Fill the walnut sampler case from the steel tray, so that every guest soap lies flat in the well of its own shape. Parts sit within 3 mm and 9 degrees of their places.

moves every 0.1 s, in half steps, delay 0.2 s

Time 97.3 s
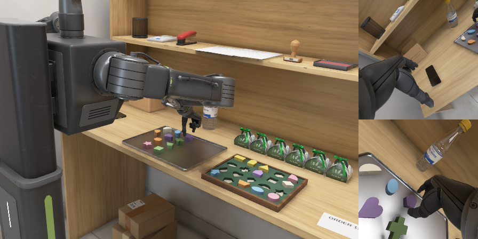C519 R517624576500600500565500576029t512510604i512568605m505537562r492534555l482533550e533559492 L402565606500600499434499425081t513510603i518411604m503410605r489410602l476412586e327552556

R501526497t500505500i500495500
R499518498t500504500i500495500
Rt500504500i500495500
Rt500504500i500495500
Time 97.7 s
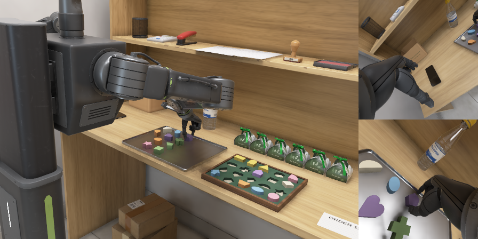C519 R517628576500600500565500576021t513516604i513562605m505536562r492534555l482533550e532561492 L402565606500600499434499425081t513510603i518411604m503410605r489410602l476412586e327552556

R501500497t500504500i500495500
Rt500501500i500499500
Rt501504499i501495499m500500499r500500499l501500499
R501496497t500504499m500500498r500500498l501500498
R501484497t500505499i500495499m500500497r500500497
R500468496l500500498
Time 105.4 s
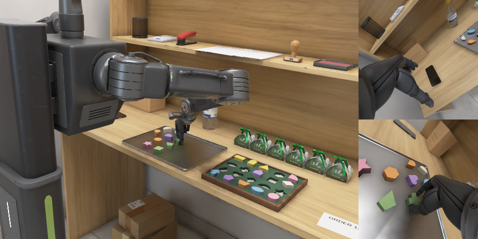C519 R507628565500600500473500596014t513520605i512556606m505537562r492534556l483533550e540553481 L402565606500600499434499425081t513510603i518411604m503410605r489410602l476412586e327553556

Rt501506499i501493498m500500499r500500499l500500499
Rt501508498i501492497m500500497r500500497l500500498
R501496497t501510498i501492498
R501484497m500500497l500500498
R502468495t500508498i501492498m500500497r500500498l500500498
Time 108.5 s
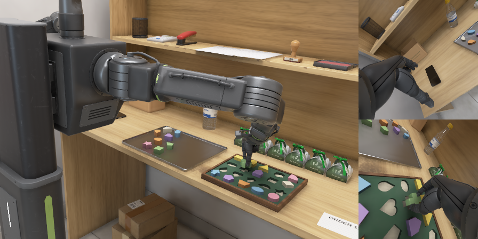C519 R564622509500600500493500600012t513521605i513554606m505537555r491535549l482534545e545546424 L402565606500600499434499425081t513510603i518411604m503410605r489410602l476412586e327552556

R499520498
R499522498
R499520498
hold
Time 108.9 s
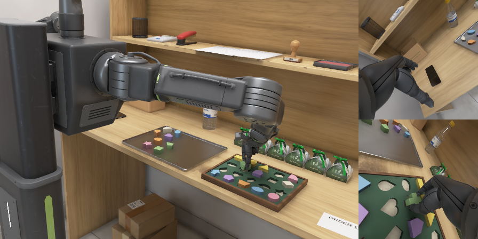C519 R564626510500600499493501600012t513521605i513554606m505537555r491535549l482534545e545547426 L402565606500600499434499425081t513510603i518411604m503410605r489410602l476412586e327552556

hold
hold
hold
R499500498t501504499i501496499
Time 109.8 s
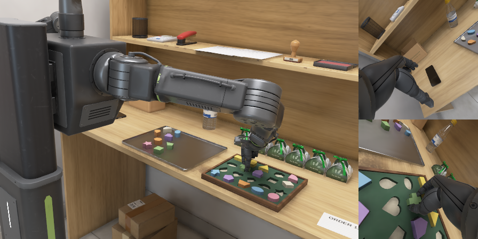C519 R564628510499600499493500600014t513519605i513555606m505537555r491535549l482534545e545548426 L402565606500600499434499425081t513510603i518411604m503410605r489410602l476412586e327552556

R499486498t500492500i500509500m500500502r500500502l500500501
R497472499501500497500t500491500i500511500l501499502
R488462502501504497500t500495499m500500505l501498503
R471460510502506499500i500504499m500500505r500500502
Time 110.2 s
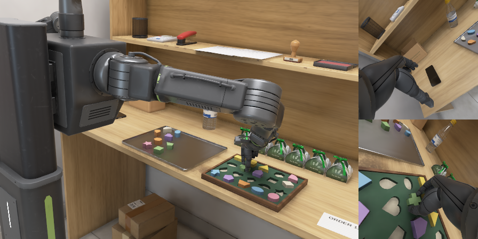C519 R564626510499600500493500600025t513512605i513564606m505537557r491535551l482534546e545547426 L402565606500600499434499425081t513510603i518411604m503410605r489410602l476412586e327552556

R439464523500514500500
R406472537500522500500m500500502r500500502l500500501
R374482549498528501500l500500501
R355488557500534500500r500500502
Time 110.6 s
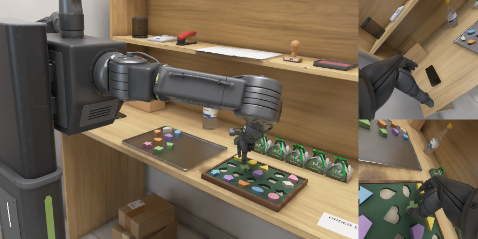C519 R556620513500600499499501600029t513511604i513568605m505537562r491535553l482532548e545544424 L402565606500600499434499425081t513510603i518411604m503410605r489410602l476412586e327552556

R348492561503536501500l500500501e514518566
R347494564504538500500
R348496565504538500500r500499501l500501501
R347500564503538501500
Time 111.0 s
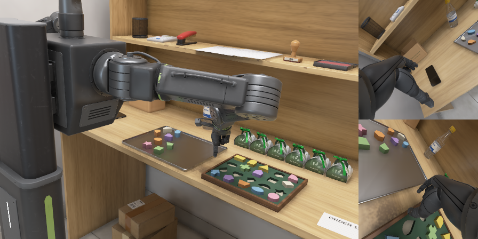C519 R532619523500600499518501598029t513511604i513568605m505537562r491535554l482532549e547546433 L402565606500600499434499425081t513510603i518411604m503410605r489410602l476412586e327552556

R347506564503538501500e492560656
R348508561503536501500e475560671
R355512557502534499500e459542682
R367514553500532500500e446508685
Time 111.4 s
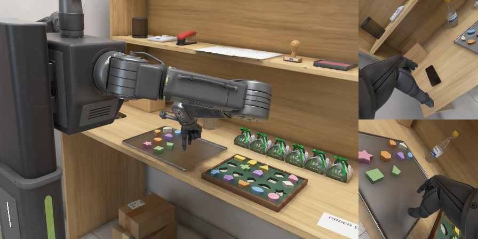C519 R504620535500600500541500591029t513511604i513568605m505537562r491534555l482533550e547556457 L402565606500600499434499425081t513510603i518411604m503410605r489410602l476412586e327552556

R398520539502524499500e445480658
R433524524502516499500e454472613
R466518510e471480562
R488510502500504500500
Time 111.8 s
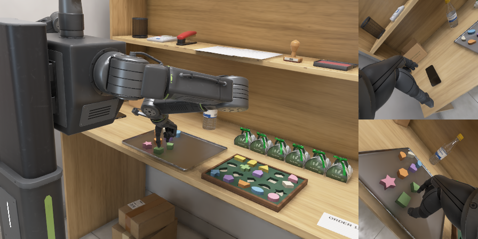C519 R488623542500600500552500585029t513511604i513568605m505537562r491534555l482533550e538556484 L402565606500600499434499425081t513510603i518411604m503410605r489410602l476412586e327552556

hold
hold
hold
R499512498t500503500i500497500e496492509
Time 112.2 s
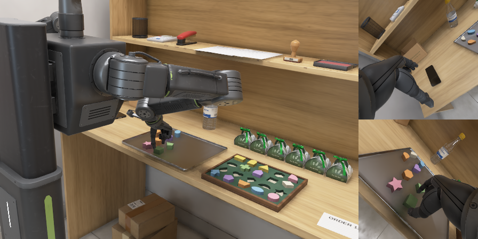C519 R487625542500600500554500584029t513511604i513568605m505537562r491534555l482533550e537555487 L402565606500600499434499425081t513510603i518411604m503410605r489410602l476412586e327552556

R499524498t500505500i500495500e493490516
R502526499e490486519
R501520497t500504500i500495500e493488516
Rt500503500i500496500e495486512
Rt500503500i500496500
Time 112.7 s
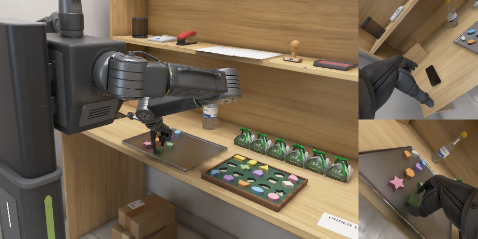C519 R487628542500600500553500584021t513516604i513562605m505537562r491534555l482533550e535553490 L402565606500600499434499425081t513510603i518411604m503410605r489410602l476412586e327552556

Rt500503500i500496500
Rt500503500i500496500
Rt500503500i500496500
R499496498t499501500i500498500
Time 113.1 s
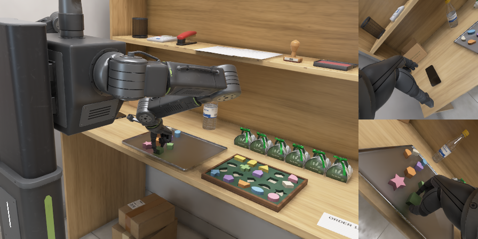C519 R487629542500600500554500584016t513519604i513558605m505537562r491534555l482533550e535552491 L402565606500600499434499425081t513510603i518411604m503410605r489410602l476412586e327552556

R499484498t500506499i501494498m500500498r500500498l501500498e499476507
R501468497m500500497e499456510
R512456493t501507499i501494499r500500497l501500498e501434506
R526454485m500500497l500500498e514436488
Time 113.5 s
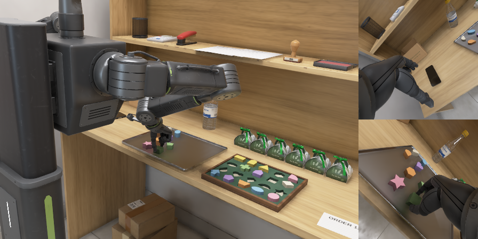C519 R487626542500600500553500585015t513519604i513557605m506537560r491534554l482533548e535549492 L402565606500600499434499425081t513510603i518411604m503410605r489410602l476412586e327552556

R558460469500502500500r500500498l500500498e533444449
R588468452500504500500i500493499m500500497r500500498l500500498
R619478437500506500500
R635484430500506500500
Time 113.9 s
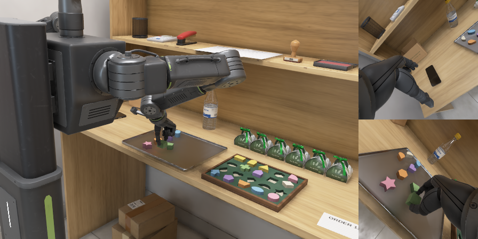C519 R494620539500600500554500584015t513520604i513557605m506537557r492534551l482533546e539539485 L402565606500600499434499425081t513510603i518411604m503410605r489410602l476412586e327552556

R642490426498506501500m500500499r500501499l500501499e550506320
R642492426500506500500e535530306
R643494424500508500500e516540302
R645496423499508498500e496530318
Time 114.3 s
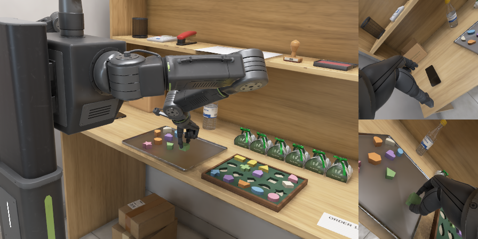C519 R516618527499600500557500582015t513519604i512557606m506537555r492535550l482534545e548539457 L402565606500600499434499425081t513510603i518411604m503410605r489410602l476412586e327552556

R646498422499508498500
R646500424499506498500
R646502424502506499500
R644504425502508499500
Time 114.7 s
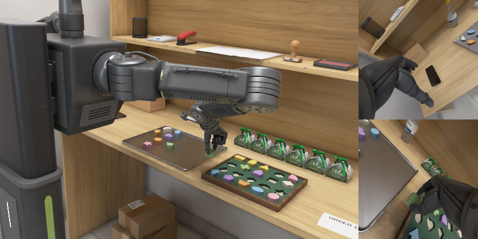C519 R540618515500600499560501580015t513519604i512557606m506537555r492535550l482534545e546542430 L402565606500600499434499425081t513510603i518411604m503410605r489410602l476412586e327552556

R644506425
R642506426499508498500
R637508429499506498500
R625510436499506498500
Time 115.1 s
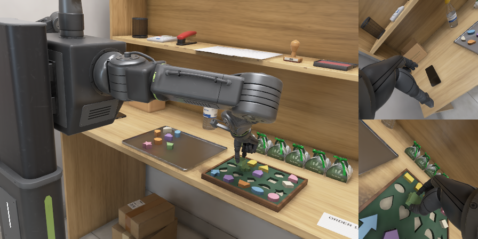C519 R564619502499600500563501578015t513519604i512557606m506537555r492535550l482534545e542543416 L402565606500600499434499425081t513510603i518411604m503410605r489410602l476412586e327552556

R596514450
R564516466501504497500
R533512481
R513506490
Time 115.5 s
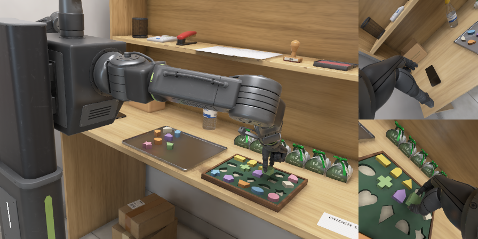C519 R582621493499600500565501576015t513519604i512557606m506537555r492535550l482534545e541543414 L402565606500600499434499425081t513510603i518411604m503410605r489410602l476412586e327552556

hold
hold
hold
R497504499
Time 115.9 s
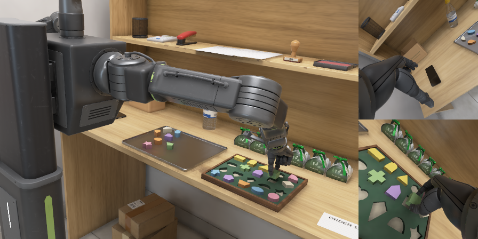C519 R583622492500600500566500576015t513519604i512557606m506537555r492535550l482534545e541543414 L402565606500600499434499425081t513510603i518411604m503410605r489410602l476412586e327552556

R497510499503498501500
R497516499
R499520498t499507499r500501499
R499522498
R498522501
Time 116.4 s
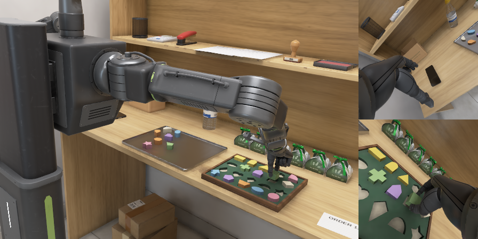C519 R583624492500600501565499576015t513519604i512557606m506537555r492535550l482534545e541544415 L402565606500600499434499425081t513510603i518411604m503410605r489410602l476412586e327552556

hold
hold
R499500498
hold
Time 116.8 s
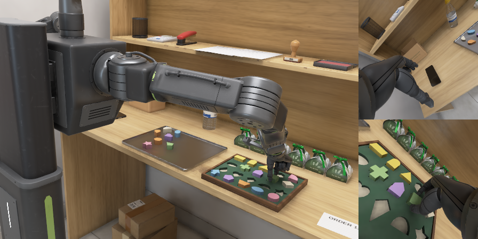C519 R583627493500600501565499576015t512520604i512557606m506537555r492536549l482534545e542544416 L402565606500600499434499425081t513510603i518411604m503410605r489410602l476412586e327552556

hold
R499500498t501503499i501497499
R499502498t501500500i500499500
Rt500499500i500501500
Rt500499500i500502500
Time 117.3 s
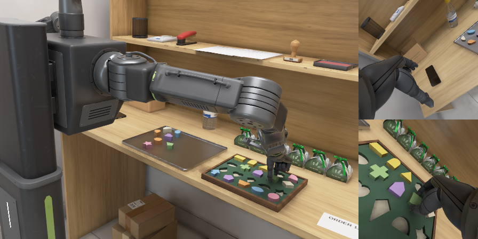C519 R583627492500600501565499576016t513519604i513558606m506537555r492536549l482534545e542545416 L402565606500600499434499425081t513510603i518411604m503410605r489410602l476412586e327552556

Rt499498500i500502500
R499496498t500497500i500503500
R499484498t500494500i500507500m500500503r500499502l500500501
R498472501497500499500t500496500m500500505r500499504l500499503
R490462506497502499500m500500505r500500503
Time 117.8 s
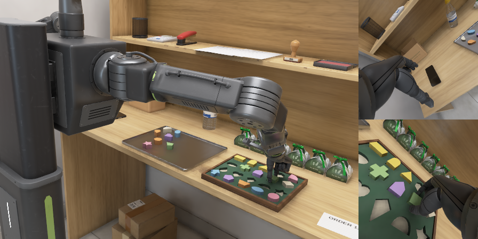C519 R583628492500600501565499576020t512516605i512561606m506537555r492536549l482534545e541544416 L402565606500600499434499425081t513510603i518411604m503410605r489410602l476412586e327552556

R477460516498506501500i500501500m500500504r500500503l500499503
R446466535500516500500l501499502
R420474554500524500500l501500501
R394482572500532500500r500500501l500500501
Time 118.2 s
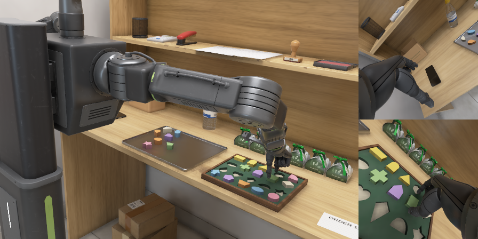C519 R581622494500600500566500575026t512513605i512566606m506537561r492535553l482533548e541544415 L402565606500600499434499425081t513510603i518411604m503410605r489410602l476412586e327552556

R381488581500538500500
R372492586500540500500
R370494587502542499500r500499501e532510622
R370496587502542499500
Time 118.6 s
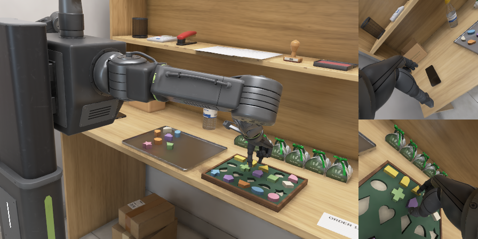C519 R565619505500600499579501562026t512513604i512566606m506537562r492535554l482532549e545545424 L402565606500600499434499425081t513510603i518411604m503410605r489410602l476412586e327552556

R370498587500542500500e519504664
R367502589501542502500e504472698
R369502588498540501500e475428732 Le501500502
R372504586499542498500e441404745
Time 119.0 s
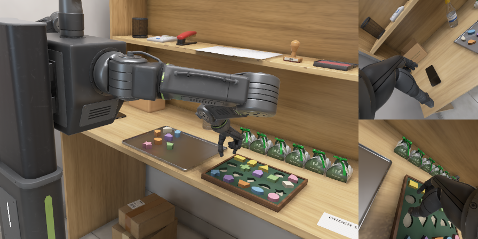C519 R544619520500600500591500541026t512513604i512566606m506537562r492534555l482532550e548546449 L402565606500600499434499425081t513510603i518411604m503410605r489410602l476412586e327552556

R375502584499542498500e406410735
R375504584499542498500e382434710
R375506584500542500500e368462681
R378510581500540500500e366486649
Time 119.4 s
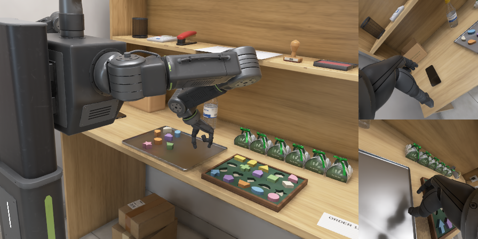C519 R520620537500600500599500516026t512513604i512566606m506537562r492534555l482532550e537532488 L402565606500600499434499425081t513510603i518411604m503410605r489410602l476412586e327552556

R388514575500536500500e375498617
R413518557500526500500e403510580
R441520538501518502500e431518553
R469514518
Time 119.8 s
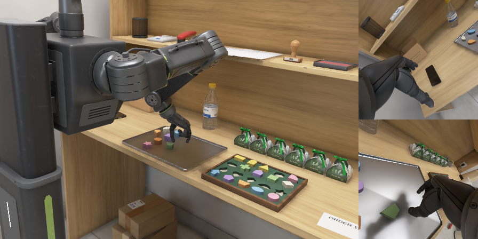C519 R503622549501600500600499496026t512513604i512566606m506537562r492534555l482532550e517530510 L402565606500600499434499425081t513510603i518411604m503410605r489410602l476412586e327552556

hold
hold
hold
hold
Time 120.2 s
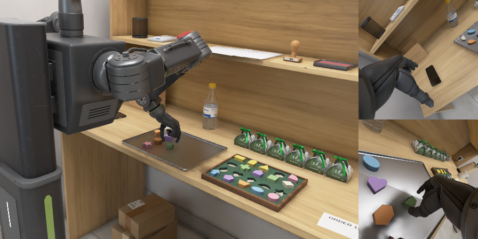C519 R497624553500600500600500491026t512513604i512566606m506537562r492534555l482532550e512532513 L402565606500600499434499425081t513510603i518411604m503410605r489410602l476412586e327552556

hold
hold
R502498496
hold
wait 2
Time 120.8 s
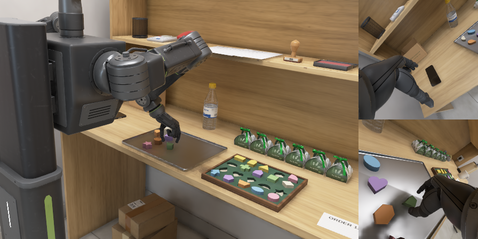C519 R497624553500600500600500491026t512513604i512566606m506537562r492534555l482532550e513532513 L402565606500600499434499425081t513510603i518411604m503410605r489410602l476412586e327552556

R501512497t500503500i500496500
R501524497t500505500i500494500
R501526497t500505500i500494500
R501520497t500505500i500493500
